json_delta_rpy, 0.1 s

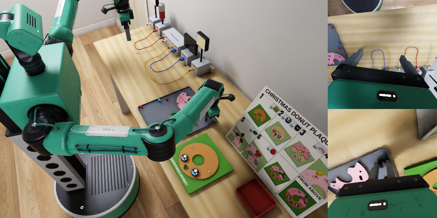R 724 -137 24, -1 0 -100, 4 -100 0, 22. L 421 354 260, 0 0 -100, 0 100 0, 110. Base. Camera 425 -756 925, 9 63 -77, 98 -20 -6

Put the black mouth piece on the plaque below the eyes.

{"right": {"grip": 0.09}}
